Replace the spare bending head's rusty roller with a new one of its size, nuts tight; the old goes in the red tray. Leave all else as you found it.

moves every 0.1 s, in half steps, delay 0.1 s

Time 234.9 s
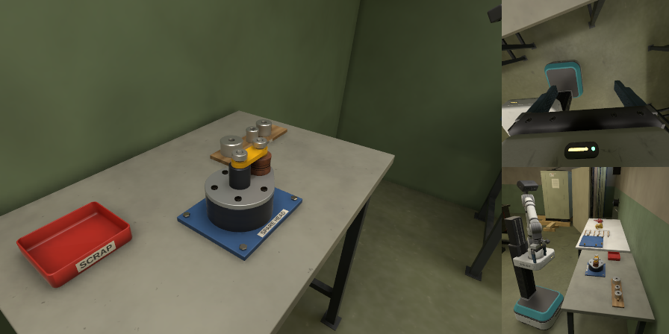C531 R619548378499600499575501566110e613457292

hold
B503500500
B510500500
B519500500
B528500500
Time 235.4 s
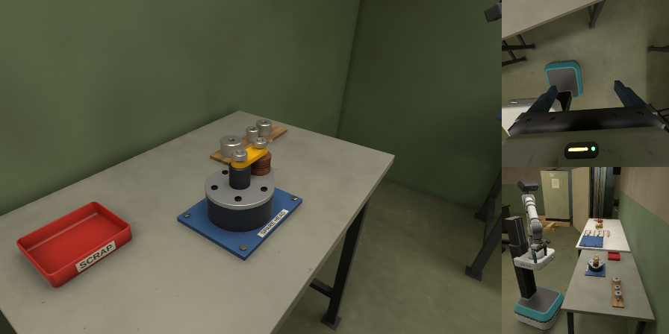C531 R617548380499600499575501566110e612457293

B536500500
B543500500
B548500500
B551500500
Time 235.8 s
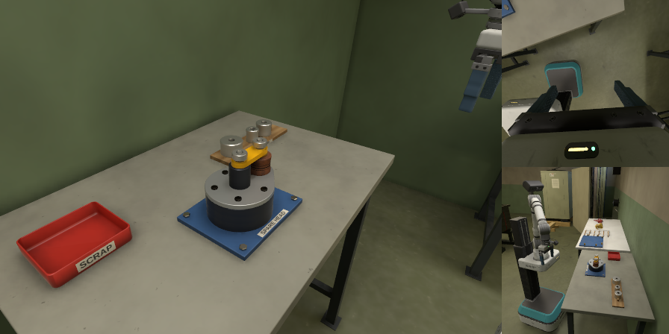C531 R607548392499600499575501566110e602457304

B552500500
B550500500
B547500500
B542500500
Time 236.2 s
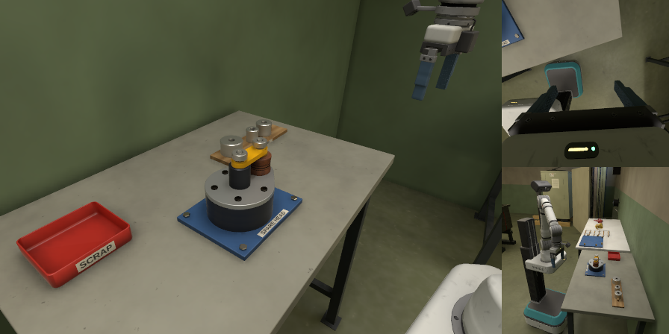C531 R593548408499600499575501566110e589457320

B534500500
B525500500
B516500500
hold
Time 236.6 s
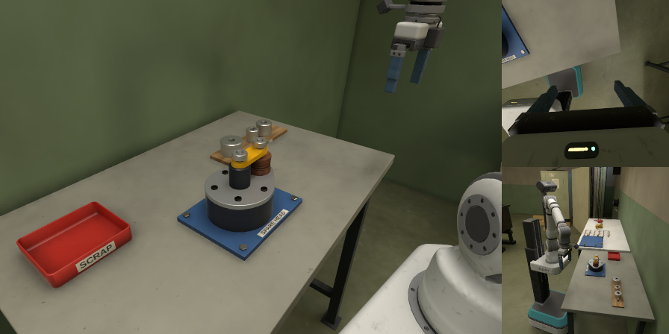C531 R584548417500600499575501566110e579457331

hold
hold
hold
R479498495500518500460
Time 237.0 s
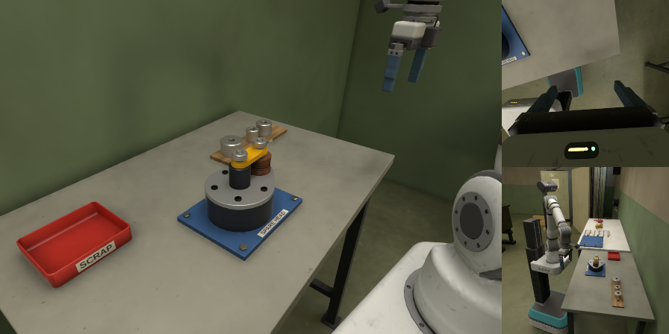C531 R584548418499600499575501566110e578457332

R458496487501542498460
R427494478503568500460
R406496470502588501500
R394498466500600503460
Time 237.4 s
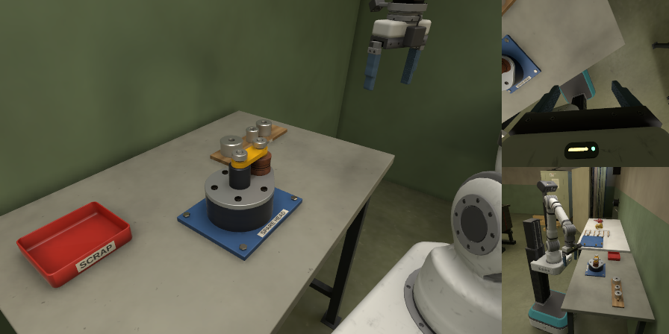C531 R573547415500600500594500535096e576456329

R390500466499604502500
R388502464499606502500
R388500464500606503500
R391502464500606503500
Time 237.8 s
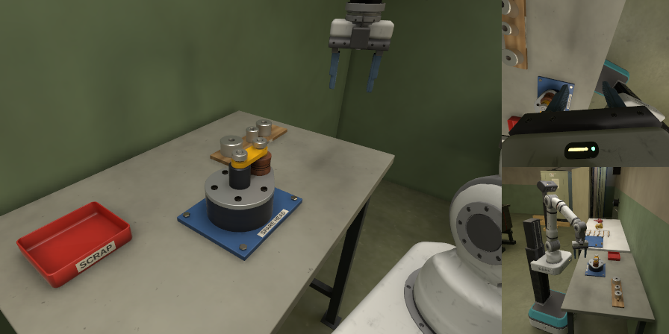C531 R550547407501600500592499461060e574455324

R391504464500606503500
R390508466500606503500
R388510464500606503500
R391516464499604504500
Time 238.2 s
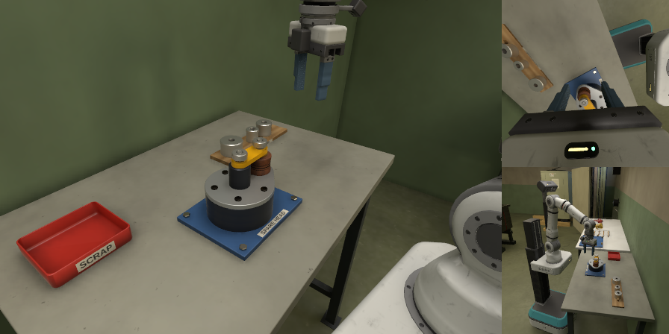C531 R528548400501600500540500408060e570456324

R396522467499600504500
R417526475500586503500
R446530483499564502500
R473524490499538502500
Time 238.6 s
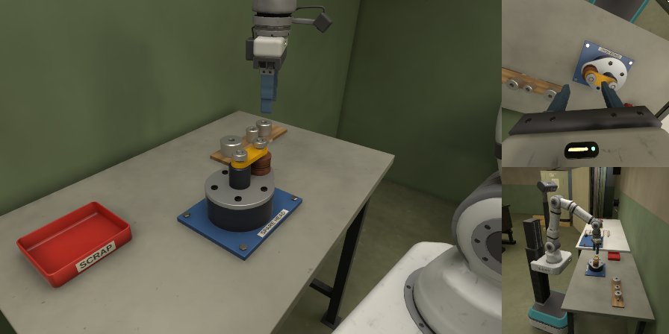C531 R509553394501600500475500403060e564457328

R490512497
hold
hold
hold
hold
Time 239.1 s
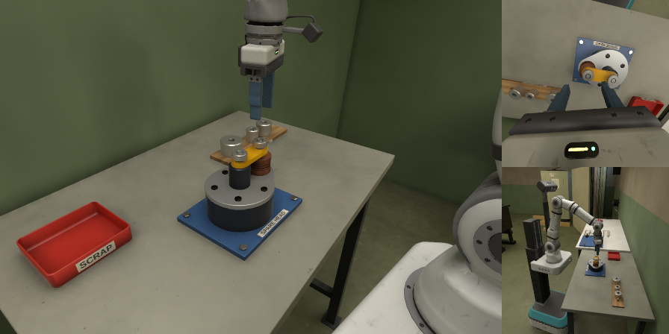C531 R506555393500600500464500407060e561457330

hold
R499522494500498500484
R498548489
R498566489500498500500
R497566493
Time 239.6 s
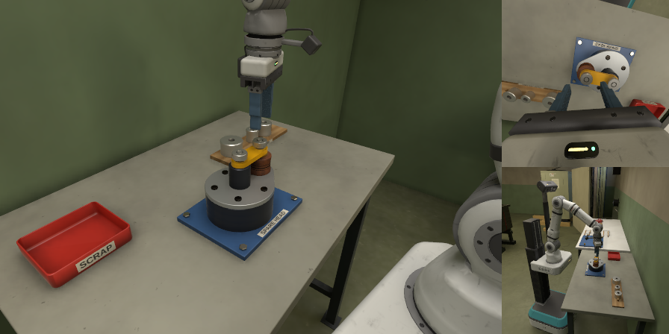C531 R506562392500600500465500406051e560458331

R500552497
R501534498
R500520500
R500514500
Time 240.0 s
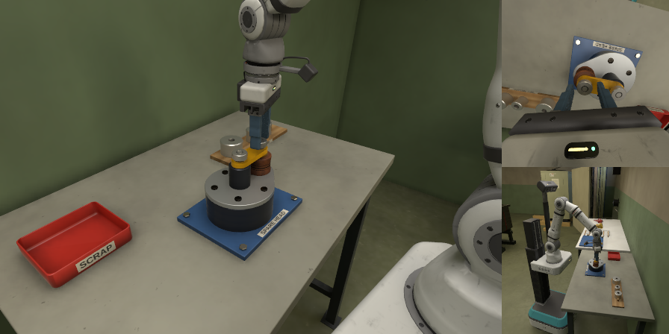C531 R506571391500600500465500406044e557459335

hold
hold
R500498500500500500481
hold
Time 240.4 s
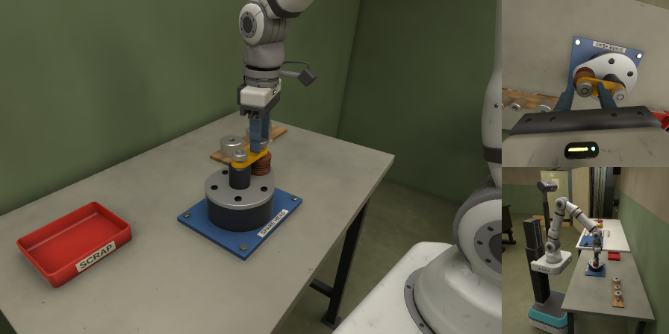C531 R506573391500600500465500406044e556460336

R500500500
hold
hold
hold
R500500497500500500496
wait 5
R500500497500450500490
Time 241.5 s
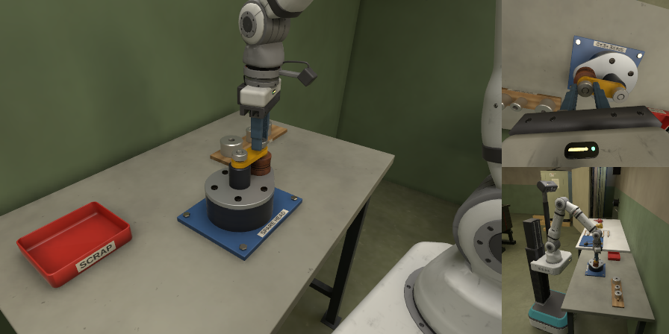C531 R506573391500600500465500406029e556460336

R501500498500402500500
R501500498500380500500
R501500498501378498500
R501500498501378498500
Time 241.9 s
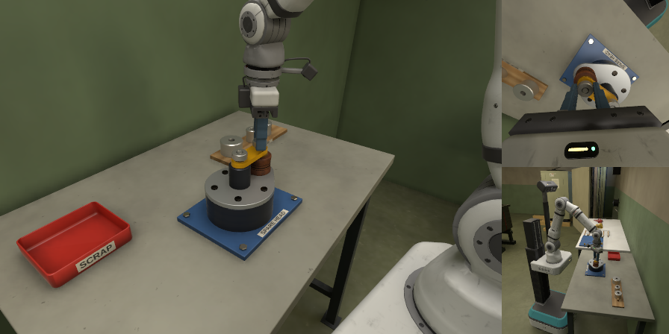C531 R506573391500600500520500402029e556460336

R501500498501378498500
R501500498501378498500
R501500498501378498500
R501500498501378498500
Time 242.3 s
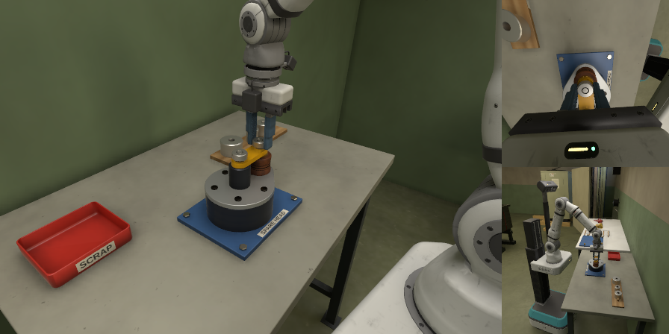C531 R506573391500600500588500453029e556460335

R501500498501378498500
R501500498501378498500
R501500498500378497500
R501500498500378497500
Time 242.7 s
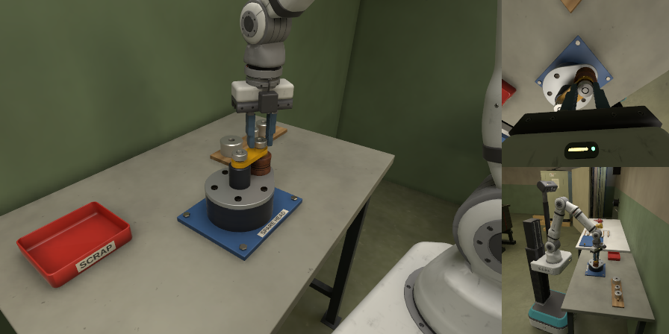C531 R506573391499600500592501538029e556459335

R501500498502378497500
R501500498502378497500
R500500497501378498500
R500498497501378498500
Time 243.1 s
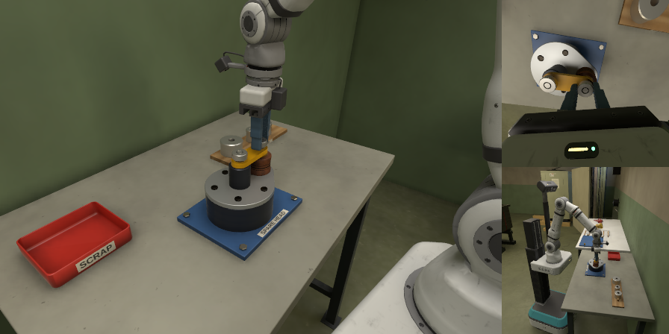C531 R506573391500600500529500596029e556460335

R500498497501378498500
R500498497501378498500
R500500497501378498500
R500498497501378498500
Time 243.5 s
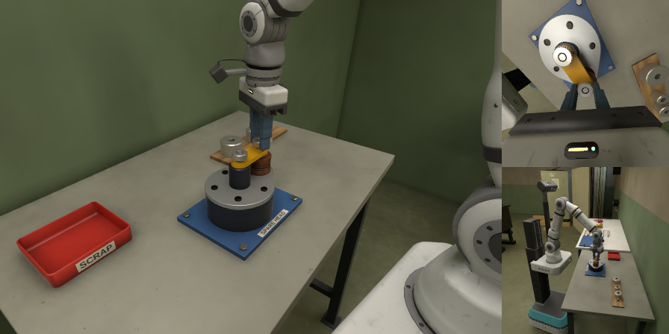C531 R506573391500600499445500583029e556460336

R500498497501378498500
R500498497501378498500
R500498497500384500510
R500500497500416500507
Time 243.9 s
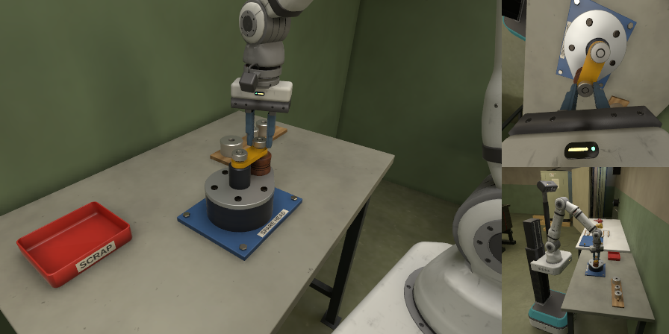C531 R506572391500600500401500510029e556460335

hold
R500498500500532500500
R502498501500590500500
R500500500500618500500
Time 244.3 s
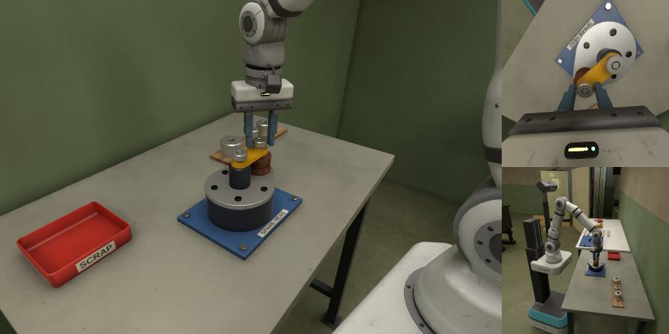C531 R506572391500600500401500483036e556460335

R500500500499624502500
R500500500499624502500
R500500500500624500500
R500500500500624500500
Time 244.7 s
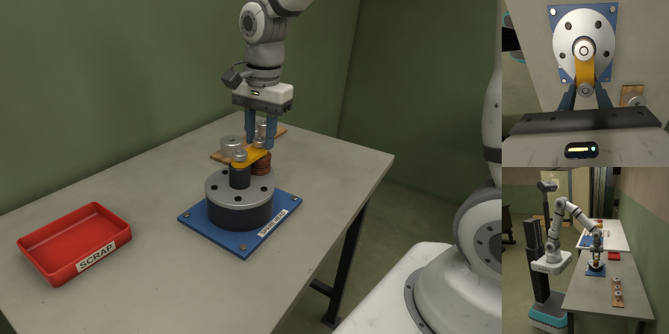C531 R506572391500600500424500565036e556460335

R500500500500624500500
R500498500499624502500
R500498500499624502500
R500500500500624500500
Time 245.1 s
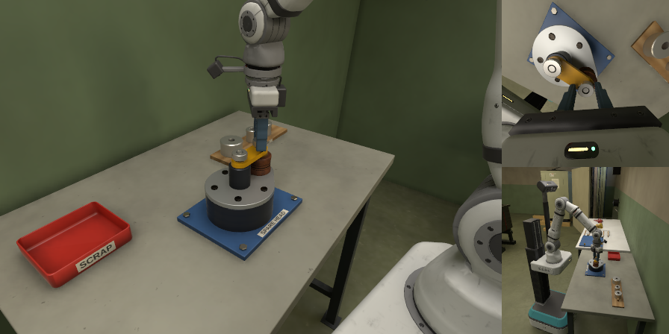C531 R506572391500600500503500600036e556460335

R500500500500624500500
R500500500502624501500
R500500500500624503500
R501500498499622502500
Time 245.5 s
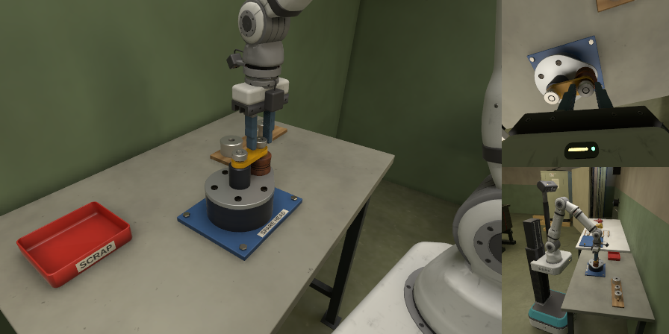C531 R506572391500600500580500560036e556460335

R500500500499622502500
R500500500499624502500
R500500500499624502500
R500498500500624500500
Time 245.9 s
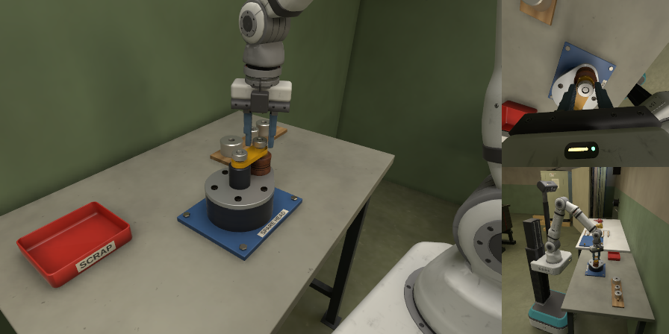C531 R506572391500600500597500476036e556460335

R500498500500624500500
R500500500500624500500
R500500500500624503500
R500500500500624503500
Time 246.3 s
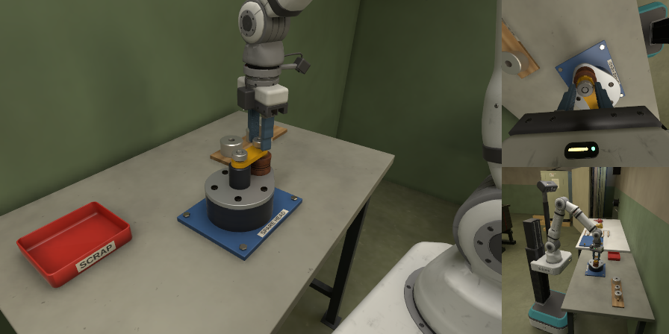C531 R506572391500600500541500409036e556460335

R501500498500616500489
R500500500500574500500
R500500500500528500500
hold
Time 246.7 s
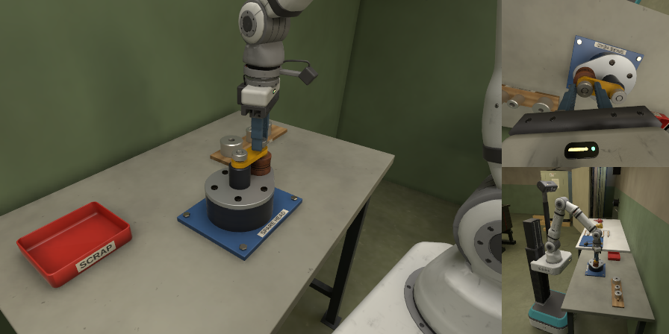C531 R506573391500600500467500405031e556460335

hold
hold
R501498498500450500500
R501498498500402500500
R501498498501378498500
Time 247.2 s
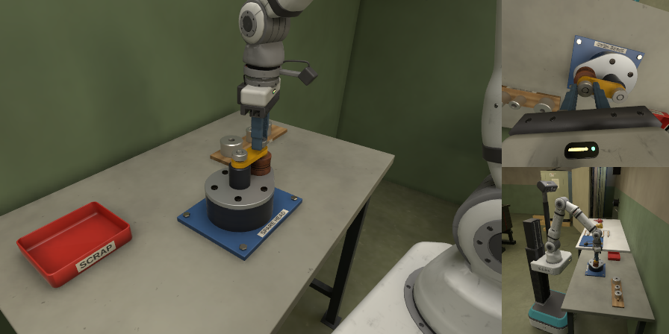C531 R506572391500600500477500403029e556460335

R501498498501378498500
R501498498501378498500
R501498498501378498500
R501498498501378498500
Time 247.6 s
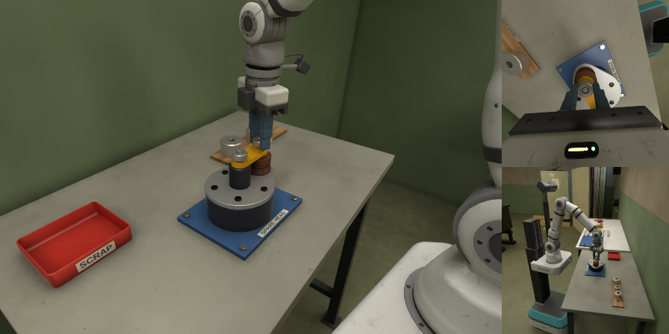C531 R506572391500600500560500420029e556459335

R501498498500378497500
R501498498500378497500
R501498498500378497500
R501498498500378497500
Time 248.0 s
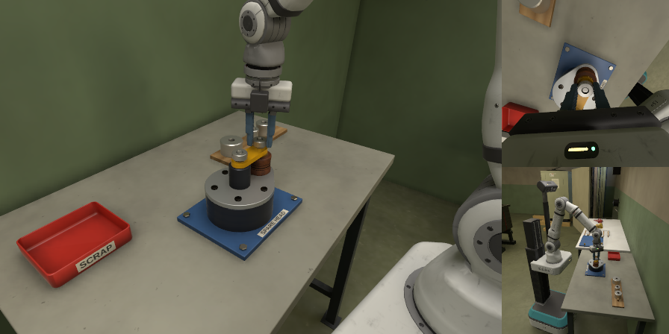C531 R506572391500600500600500495029e556459335

R501498498501378498500
R501498498501378498500
R500498497500378497500
R500498497500378497500
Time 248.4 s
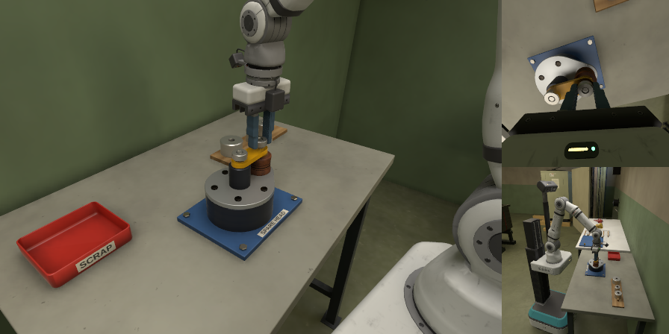C531 R506572391499600500567500574029e556459335

R498498499501378498500
R498498499501378498500
R500498497501378498500
R500498497501378498500
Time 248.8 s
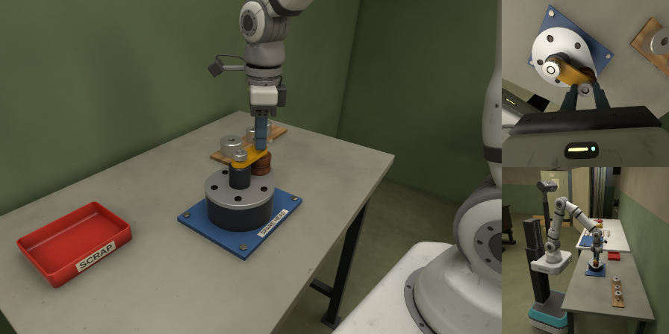C531 R506572391500600500486500599029e556460335

R500498497500378500500
R500498497500378500500
R500498497500378500500
R500498497501378498500
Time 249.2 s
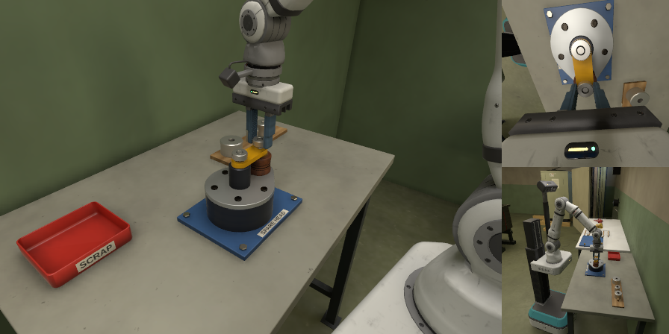C531 R506572391500600500414500552029e556459335

R500498497501384498510
R500498497500416500507
R500500497498462499500
R500500500500532500500
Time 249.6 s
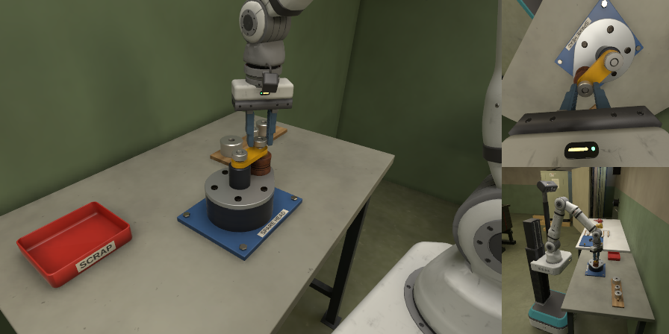C531 R506572391500600500403500477034e556459335

R500500500500590500500
R500498500499618502500
R500500500499624502500
R502500501500624500500
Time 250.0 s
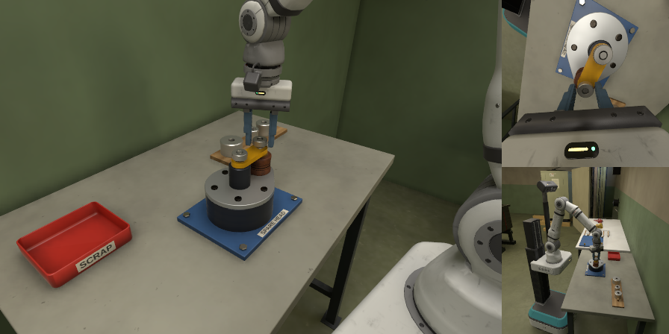C531 R506572391500600500403500525036e556459335

R500500500500624500500
R500498500499624502500
R500500500499624502500
R500500500500624500500
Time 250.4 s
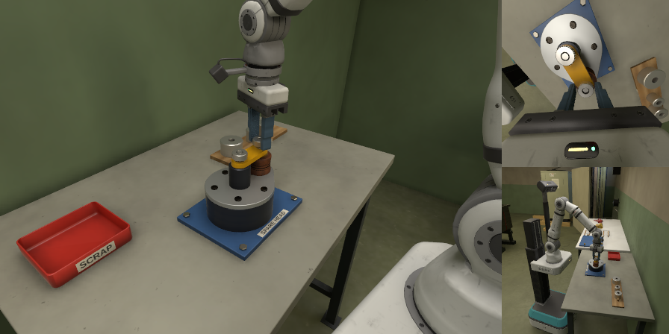C531 R506572391500600500459500591036e556459335

R500500500500624500500
R500500500499624502500
R501500498499624502500
R501500498499624502500
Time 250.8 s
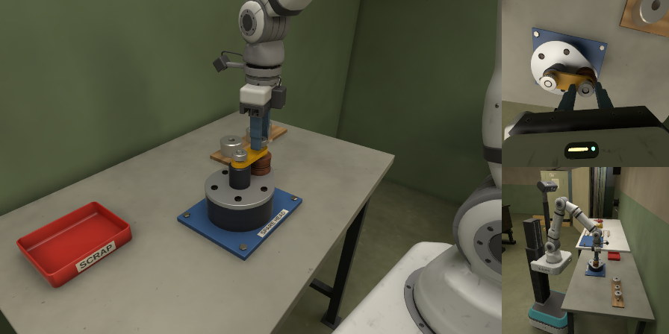C531 R506572391500600500546500589036e556459335

R500498500500624500500
R500500500500624500500
R500500500499624502500
R500500500500624503500
